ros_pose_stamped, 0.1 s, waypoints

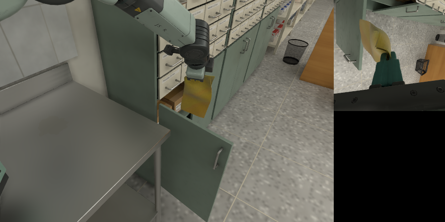R 317 -683 1040, 55 -31 -78, 71 -32 63, 3. Camera -292 -459 1407, 76 -14 -63, -17 -99 2
pose: {position: {x: 0.3167, y: -0.6828, z: 1.0399}, orientation: {x: 0.798, y: 0.501, z: 0.157, w: 0.296}}
gripper: {position: 0.0032}

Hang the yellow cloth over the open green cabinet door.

pose: {position: {x: 0.3839, y: -0.7651, z: 0.9999}, orientation: {x: 0.844, y: 0.329, z: 0.149, w: 0.397}}
gripper: {position: 0.0055}
